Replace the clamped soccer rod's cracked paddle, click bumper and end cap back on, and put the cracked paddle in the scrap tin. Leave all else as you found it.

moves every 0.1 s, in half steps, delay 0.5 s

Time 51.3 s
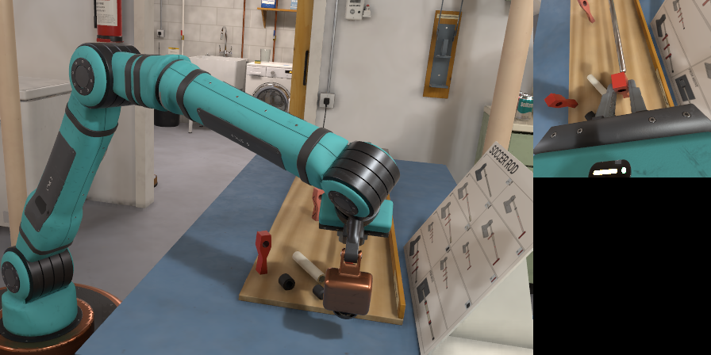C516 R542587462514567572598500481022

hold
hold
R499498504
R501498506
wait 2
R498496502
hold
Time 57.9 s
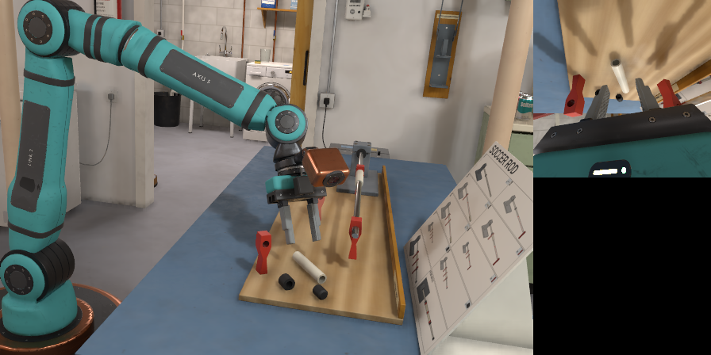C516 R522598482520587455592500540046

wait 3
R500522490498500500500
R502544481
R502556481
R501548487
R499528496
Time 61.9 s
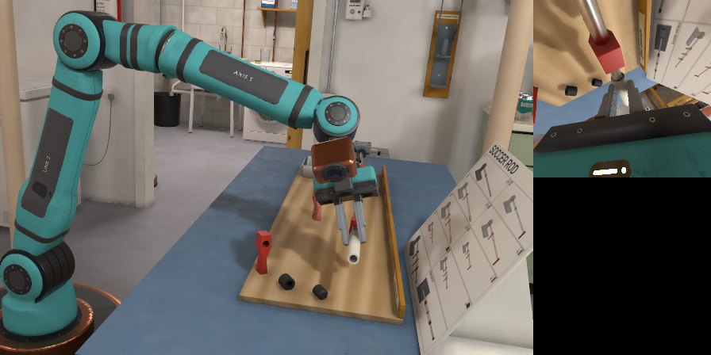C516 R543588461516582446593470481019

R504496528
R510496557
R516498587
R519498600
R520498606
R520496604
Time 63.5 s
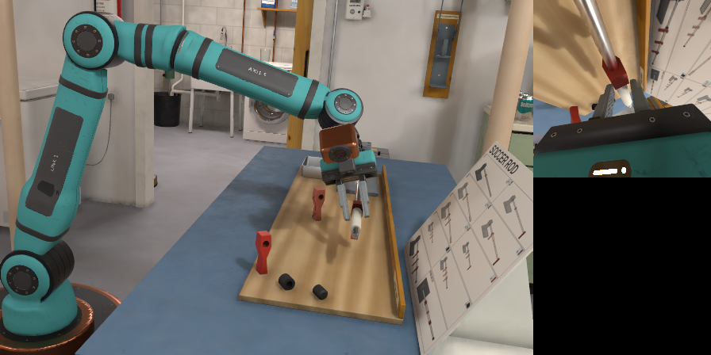C516 R549588493516582445593470481040

R480462504500498500500
R462458496497490505500
R445472481496480509500
R423486465495472515500
R408492452494466518500
R397496446492464518500
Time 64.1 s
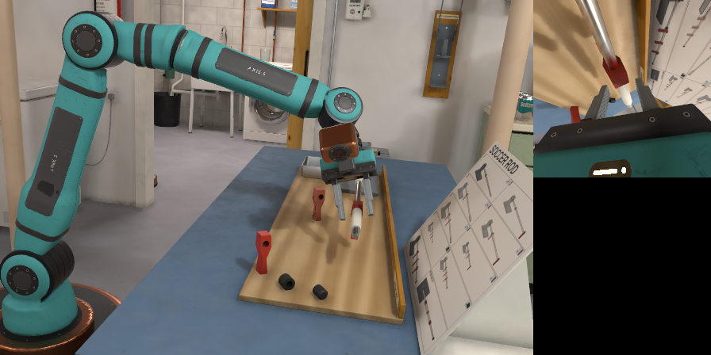C516 R549587494516583446593470481047

R394498445492462518500
R393500447492464520500
R393504449492464520500
R396510454492464520500
R400516460494466518500
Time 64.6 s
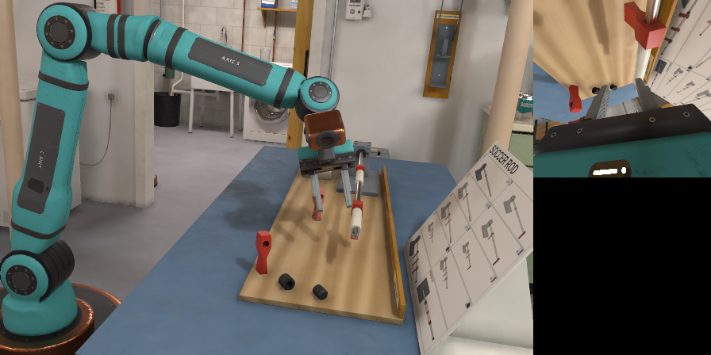C516 R537582489518582446597477496047

R416516469495472515500
R436514479496480511500
R463508489497488507500
R481504496
R492500500498498500500
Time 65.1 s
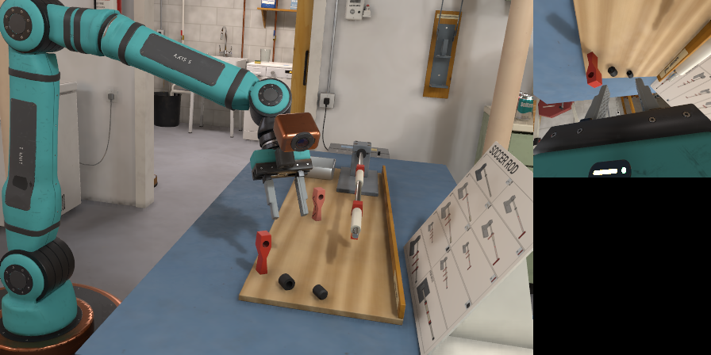C516 R514583477521582447596492525047

hold
R498498500
hold
hold
R501516496
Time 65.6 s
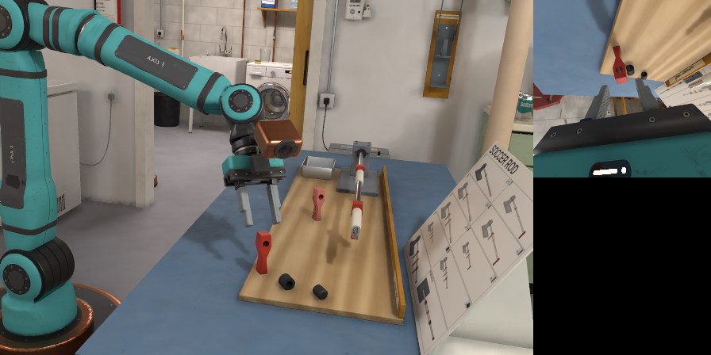C516 R501587473523582448592500540047

R504534489
R505544487500502500500
R504540489
R501532494
R499526496
R500518498
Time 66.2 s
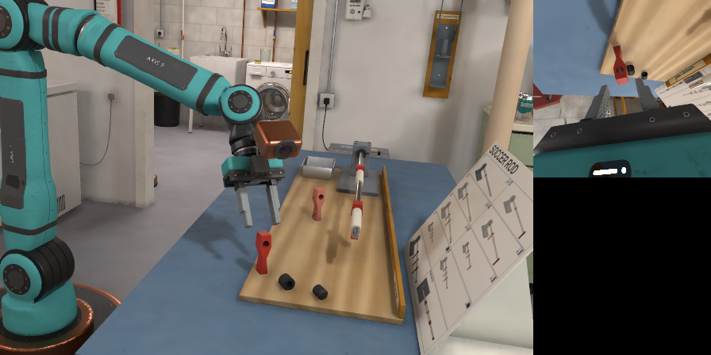C516 R501587473523582447592500540047

hold
hold
R498498500500500500460
R498498500500500500460
R498498500500500500466
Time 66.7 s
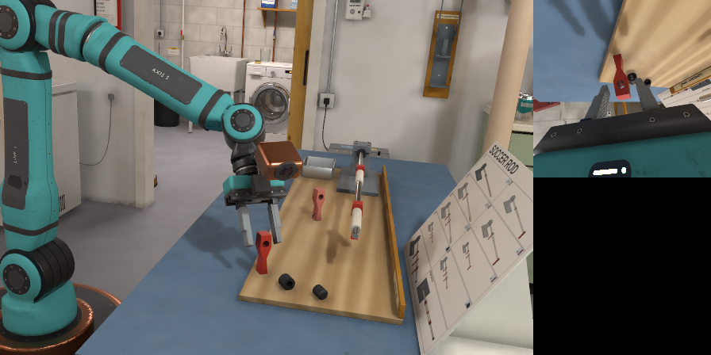C516 R502596470522582447592500539047

hold
hold
hold
R506480499500502500500
R516466497500504500500
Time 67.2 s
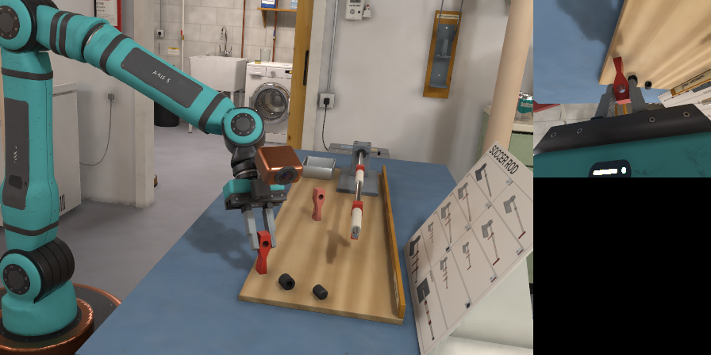C516 R502597470522582447592500539023

R535462491500514500500
R554474485500524500500
R575484476500534500500
R588490473500540500500
R594492472500542500500
R596494472498544500500
R596494472498542500500
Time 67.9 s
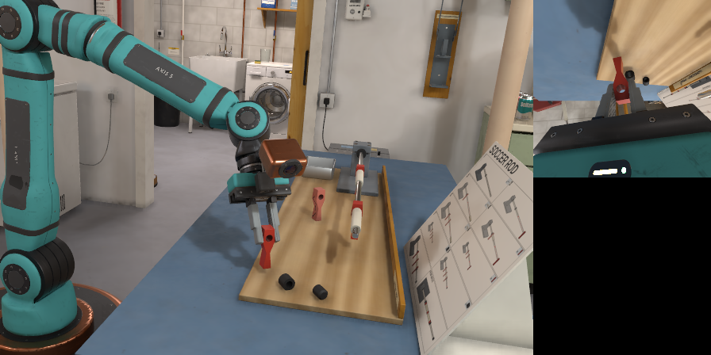C516 R505593469521582446593500536022

R593494474498542500500
R580494481498536500500
R565494488500530500500
R544494505500520500500
R528494519
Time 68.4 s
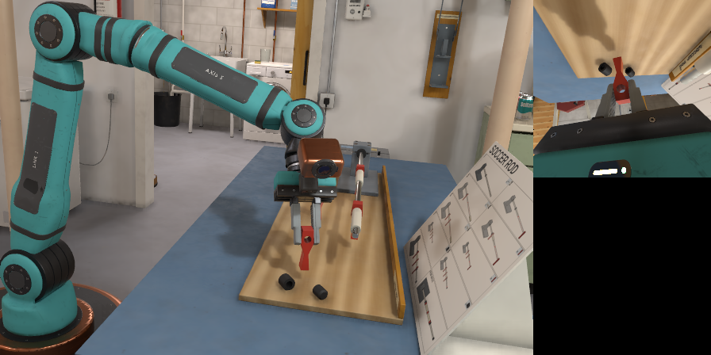C516 R522591464507582444599500512023

R516496525
R507496525
R505498523
R503498522
hold
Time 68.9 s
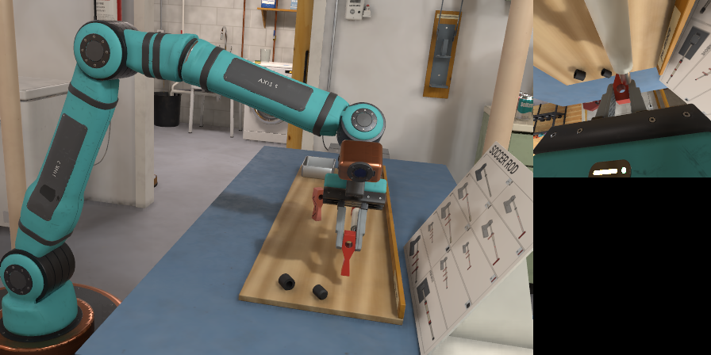C516 R541590460490582444598500482022

hold
hold
hold
R504498528
R509498551
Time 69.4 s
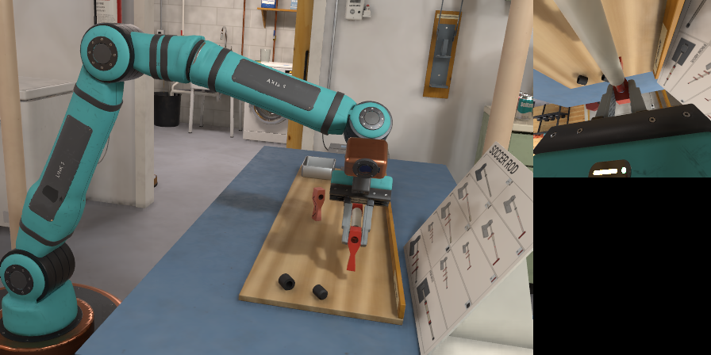C516 R543590465489582444598500481022

R512498567
R510496559
R506496538
R502498520500500500524
hold
R498498502
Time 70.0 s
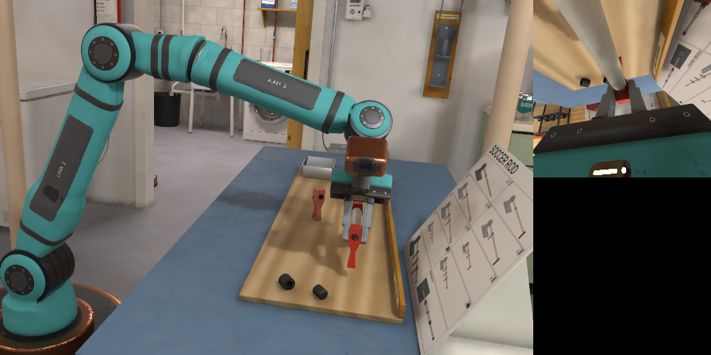C516 R544590468489582444598500481022

hold
hold
hold
R500468508
R499440515
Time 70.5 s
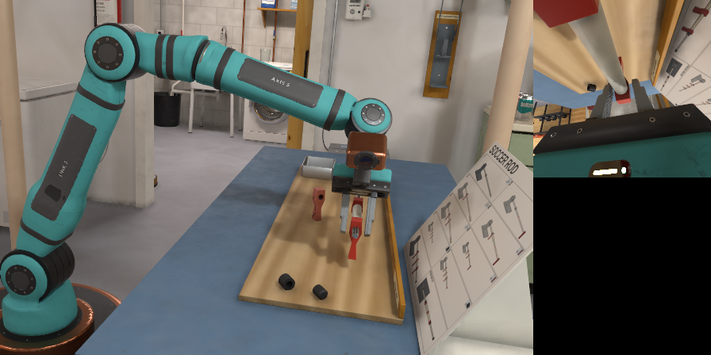C516 R546590478489582443598500481046

R492424512502498500500
R480430500502494500500
R459452478504484499500
R438472456504474499500
R415488434506464501500
R404500424506460501500
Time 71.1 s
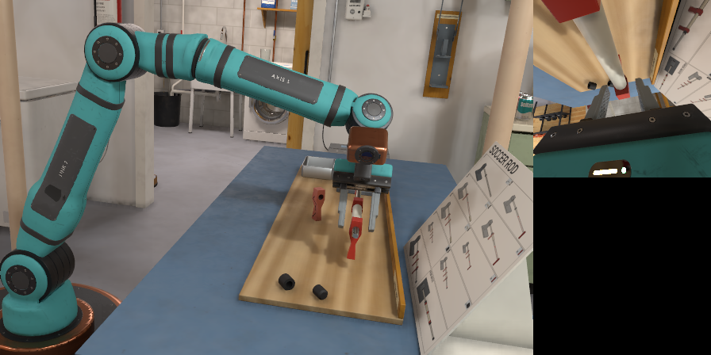C516 R546586479489582443598500481046

R402522424508456500500
R410544431508454500500
R423572445508454500500
R436590458506456499500
R453588473506464499500
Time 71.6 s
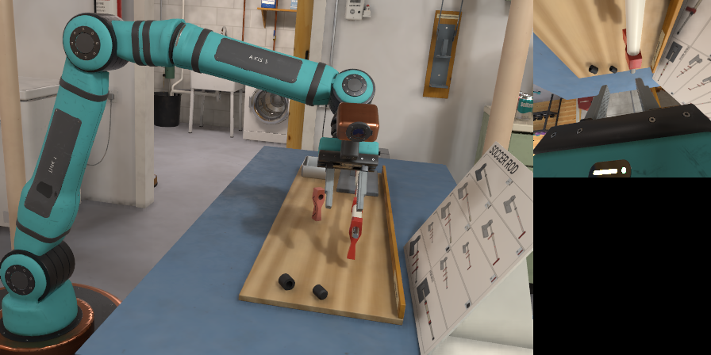C516 R537577473496583445600501495046

R466570485504474499500
R480542492502484500500
R489522498
hold
hold
